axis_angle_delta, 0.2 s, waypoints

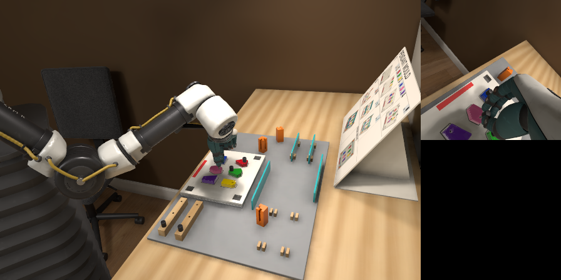R 537 -172 67, 1 6 -100, 50 86 6, 2, tips 15 38 124, 23 56 125, 6 54 125, -10 43 56, -22 41 51. Base. Camera 222 -856 559, 35 80 -49, 89 -45 -10

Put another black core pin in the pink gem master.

position: -0.1 0.0 -0.6; rotation: 0.28 0.94 0.19 0.1; gripper: 0.0; thumb: 0.1 1.2 -0.4; index: -0.2 -0.9 -0.4; middle: 0.0 -0.4 -0.2; ring: 0.0 -0.1 0.0; little: 0.1 -0.1 0.1
base: 0.0 0.0 0.0
